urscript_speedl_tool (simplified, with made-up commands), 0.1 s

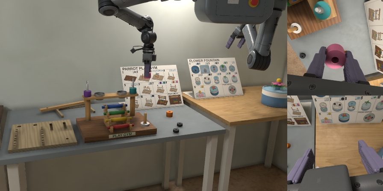R 576 180 1829, -26 87 43, 86 0 51, 94. L 32 335 1624, 0 100 0, 16 0 99, 38. Base. Camera 615, 1 28 96, 100 -3 0

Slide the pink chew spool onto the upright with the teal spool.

right: speedl(in_tool([0.000, 0.000, 0.000, 0.00, 0.00, 0.00]), a=5)
right: rq_move(0)
left: speedl(in_tool([0.193, -0.117, -0.047, 0.00, 0.00, 0.00]), a=5)
left: rq_move(179)
set_base([0.000, 0.000, 0.00])
